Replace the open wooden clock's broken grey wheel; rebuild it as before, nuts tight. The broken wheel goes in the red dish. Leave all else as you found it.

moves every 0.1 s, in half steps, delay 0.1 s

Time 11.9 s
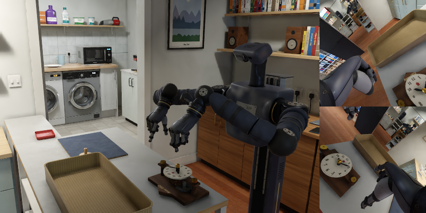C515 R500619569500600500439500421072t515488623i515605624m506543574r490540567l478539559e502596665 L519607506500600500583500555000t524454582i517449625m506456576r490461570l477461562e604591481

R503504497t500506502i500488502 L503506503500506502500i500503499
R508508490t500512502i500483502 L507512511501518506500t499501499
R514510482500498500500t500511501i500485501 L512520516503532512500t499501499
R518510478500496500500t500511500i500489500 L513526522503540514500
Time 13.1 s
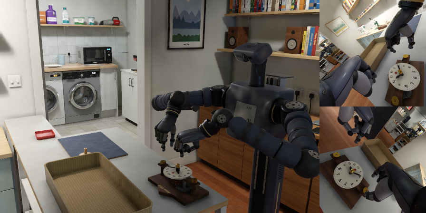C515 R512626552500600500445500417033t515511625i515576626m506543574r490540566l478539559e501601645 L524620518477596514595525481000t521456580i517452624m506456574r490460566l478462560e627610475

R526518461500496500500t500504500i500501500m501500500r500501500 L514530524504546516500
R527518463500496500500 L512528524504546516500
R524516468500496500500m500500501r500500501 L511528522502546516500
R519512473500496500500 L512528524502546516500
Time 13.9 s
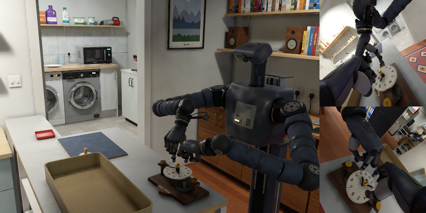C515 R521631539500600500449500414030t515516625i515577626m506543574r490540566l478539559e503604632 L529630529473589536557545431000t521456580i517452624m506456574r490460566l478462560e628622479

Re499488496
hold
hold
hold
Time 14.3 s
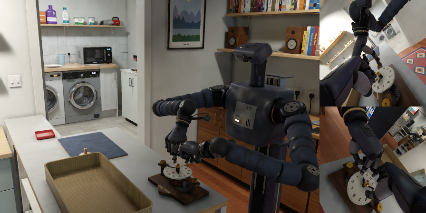C515 R521631539500600500449500414030t515516625i515577626m506543574r490540566l478539559e502603632 L530631529473589537554546429000t521456580i517452624m506456574r490460566l478462560e628622479

hold
R500502500 L500504500
L500506500
hold
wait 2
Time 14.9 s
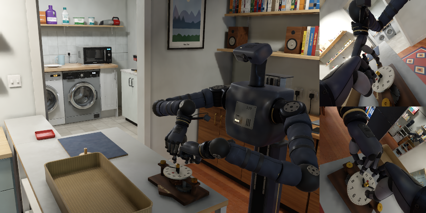C515 R521631539500600500449500414030t515516625i515577626m506543574r490540566l478539559e502603632 L530631529473589537554546429000t521456580i517452624m506456574r490460566l478462560e628622479

R500506500t500506500i500494500 L500506500
R500512500 L500514502
R500518502t500506500i500494500 L500524502
R500522502t500505500i500494500 L500530502498502500500
R500522500500498500500t500505500i500494500 L500534500
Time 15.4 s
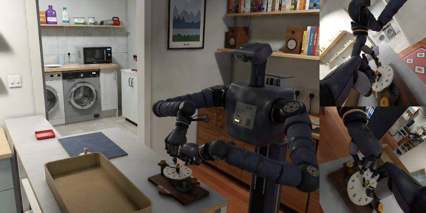C515 R521634539500600500449500414020t515522625i515571626m506543574r490540566l478539559e503605633 L530635530473589537554545429000t521456580i517452624m506456574r490460566l478462560e628624480

R500522500t500505500i500494500 L500536500
R500522500t499505500i500493500 L500534500
R500518500t499506500i500493500 L500532500
R500512500t500506500i501493500 L500526500
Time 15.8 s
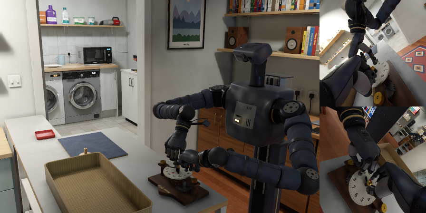C515 R521638539500600500450500414010t515528625i515563626m506543574r490540566l478539559e503607634 L530642530473589536553545428000t521456580i517452624m506456574r490460566l478462560e629627482

R500508500t500506500i501493500 L500522502
Rt500506499i500498499 L500514500
Rt500502500i500497499 L500514500
Rt502513496i503483494m500500498r500500499l501500499
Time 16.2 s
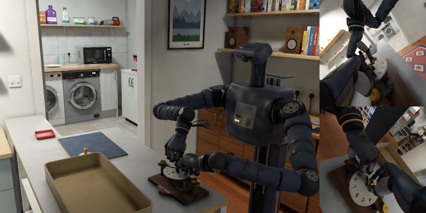C515 R521639539500600500449500414003t515534625i516560626m506543574r490540566l478539559e503607634 L530644530472589536553546429000t521456580i517452625m506456574r490460566l478462560e630628482

R500504500t503525490i506470487m500500497r500500497l501501498
Rt504534483i507462479m500500497l501500497
Ri507463480m500500497r500500497l501500497
Rm500500497r500500497
Ri507464480m500500497r500500497l500500498
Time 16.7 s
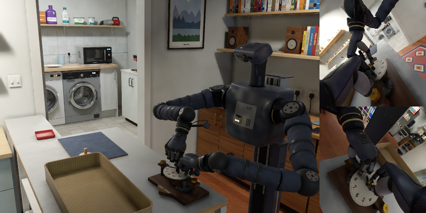C515 R521639539499600500449500414000t515536624i516558626m506544570r490540563l479539556e503607634 L530644530472589536553546429000t521456580i517452625m506456574r490460566l478462560e630629482

Rm500500497r500500497l500500498
R500498500 L500516502
R500492500t505532484m500500497r500501497l500501498
R500486500 L500518500
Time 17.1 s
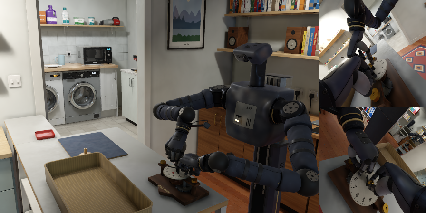C515 R521639539500600500449500414000t515536624i516558626m506544567r491540559l479539554e503607634 L530645530472589537553546429000t521456580i517452625m506456574r490460566l478462560e630629482

R500482500m500500497l500501498 L500520502
R500480500r499501498l500501499 Li500501500
R498492500
Rm500501498r499501499l500501499 L498520502500500498500
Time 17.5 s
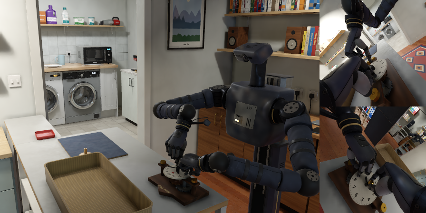C515 R522636539500600500450500414000t515536624i516558626m506544564r490542557l479541551e503606633 L530645529472589536553546429000t521456580i517452625m506456574r490460566l478462560e630629482

hold
hold
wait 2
R498504498
R495506497
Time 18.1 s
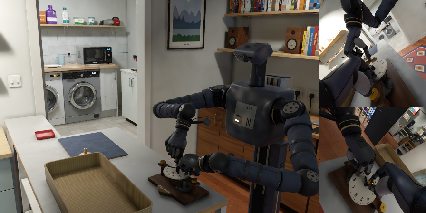C515 R521636539500600500449500414000t515536624i516558626m506545562r490542556l478542551e503606633 L530645530472589537553546429000t521456580i517452624m506456574r490460566l478462560e630629482

hold
hold
hold
R498498500t504525489i505470485r500501499 L500510500
R498494502t504520492i505475489 L500502500
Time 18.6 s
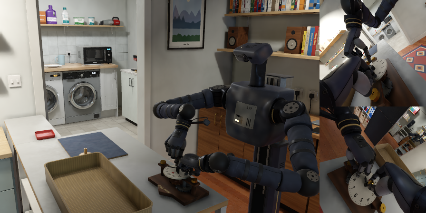C515 R521636539500600500450500414000t515536624i516558626m506545562r490542556l478542551e503606633 L530645530472589536553546429000t521456580i517452625m506456574r490460566l478462560e630629482

R492486510500504500500t503517494i503478491 L500490502
R487480523500508500500t503515495i503481493 L500474502
R476488546500512500500t502513496i501483494 L500452500
R464502568500516500500t504512496i499485494 L500440500498504500500
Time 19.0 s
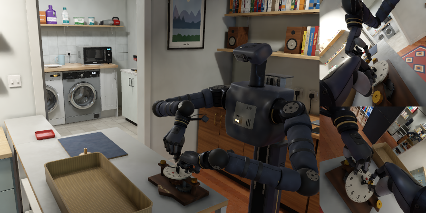C515 R518632544500600500445500417002t515534624i516557626m506545562r490543556l478542551e502604638 L530639529473589536553545429000t521456580i517453624m506456574r490460566l478462560e629626481

R459514575500520498500t503511496i502486495e496494575 L503456495490524500500
R459520575502524498500t502511497i502487496 L506482488482546500500
R457522575502526500500i501488496 L508500482477558499500e433462505
R456526578500526502500t501511497i502489496 L510506481477562499500
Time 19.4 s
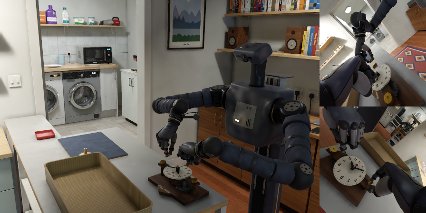C515 R509635561500600500431500428003t516533625i516557626m506545562r490543556l478542551e502604655 L531633527483593532529536411000t521456580i517453624m506456574r490460566l478462560e618620481

R459540575500524502500t501510497 L511504483475562499500
R465556565500520500500 L509506486475562499500
R476576546500512500500 L509506486475562499500
R486588528502506500500 L511508483475562499500e444446517
